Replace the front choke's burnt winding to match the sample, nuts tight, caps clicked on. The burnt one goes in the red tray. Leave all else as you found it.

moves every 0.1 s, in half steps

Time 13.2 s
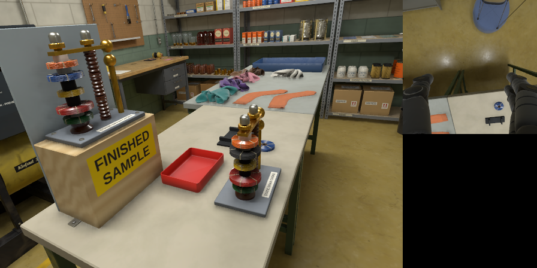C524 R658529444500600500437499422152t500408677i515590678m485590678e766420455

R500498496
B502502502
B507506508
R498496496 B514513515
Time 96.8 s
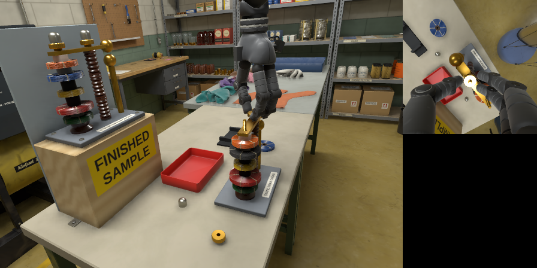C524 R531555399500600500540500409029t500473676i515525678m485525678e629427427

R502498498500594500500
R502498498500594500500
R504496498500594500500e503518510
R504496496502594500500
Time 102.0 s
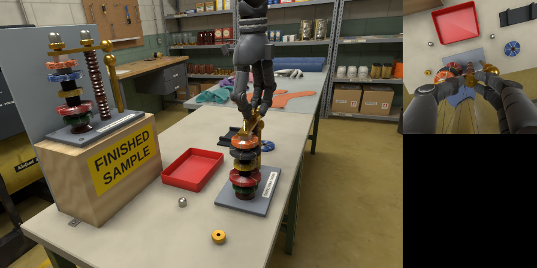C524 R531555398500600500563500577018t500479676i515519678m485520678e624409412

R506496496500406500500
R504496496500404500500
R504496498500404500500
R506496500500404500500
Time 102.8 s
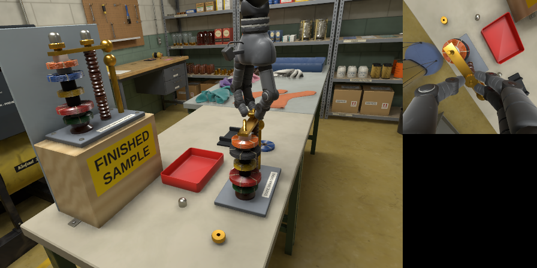C524 R532555398500600500453500588018t500479677i515519678m485520678e624406409

R502496498
hold
Rt500512495i500492497m500492497
R502496500500502500500t500505498i500496499m500497499
R502496500500504500500t500499500i500501500m500501500
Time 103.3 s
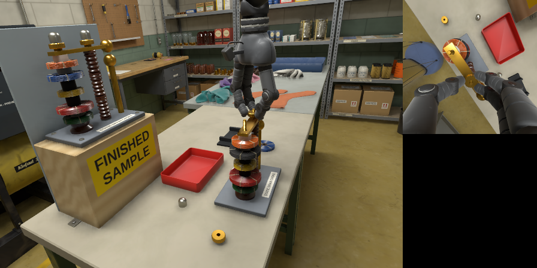C524 R532555398500600500454500589019t500478677i515519678m485520678e623406409

R504496498500508500500t500498500i500502500m500502500
R504496498500514500500t500498500i500504500m500503500
R502496498500534500500t500497500i500504500m500504500
R500498496500558500500
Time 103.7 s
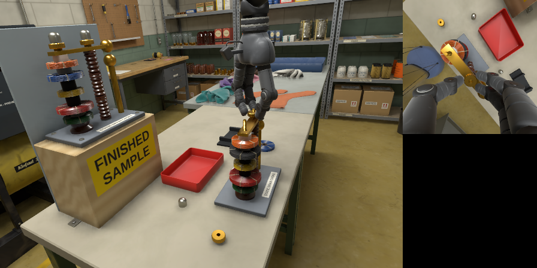C524 R532555398500600500466500594026t500475677i515523678m485523678e624407410

R500498496502578500500i500503500
R500498498502590500500
R500496496500596502500
R502496498500600502500
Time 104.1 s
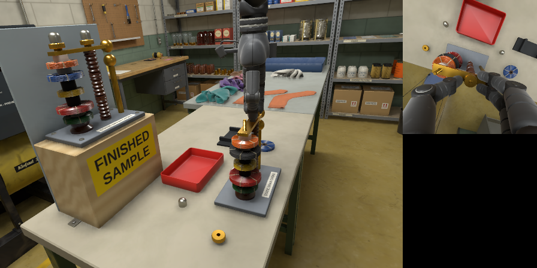C524 R531555398500600500531500595030t500473677i515525678m485525678e625411414

R502496498500598500500e501520518
R500498498500598500500
R500498496502598500500
R502498498502596500500
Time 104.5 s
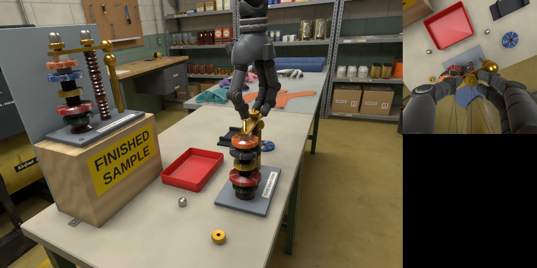C524 R531555398500600500587500549030t500473677i515526678m485525678e626415418

R502496500500596500500
R502496500500598502500e505522518
R502496498502600502500
R502498496500598500500
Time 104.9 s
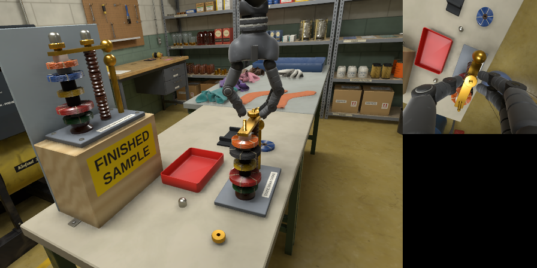C524 R531555398499600500597501477030t500473677i515526678m485525678e628419421

R504498498500598500500
R502498500500596500500
R504498498500598500500
R504498498500596500500
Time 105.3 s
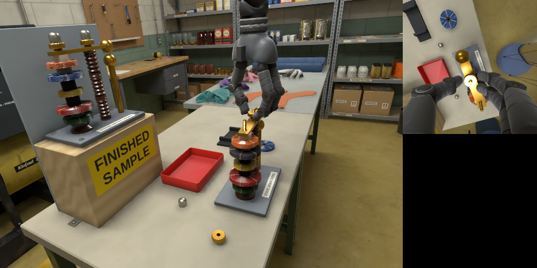C524 R531555399500600500556500417030t500473677i515526678m485525678e629424425

R504496498502594500500e501516510
R502496498502596500500
R502496498500594500500
R504498498500592500500
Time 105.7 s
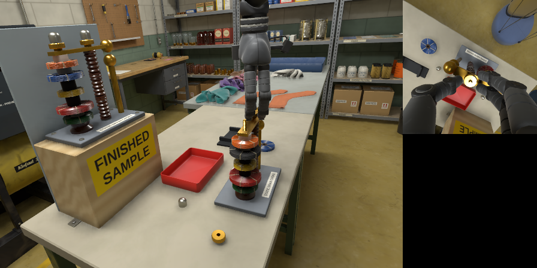C524 R532555399500600500488500401030t500473677i515526678m485525678e630428427

R504498498500592500500
R504498496500594500500
R502496496500594500500e503518510
R502496496502594500500
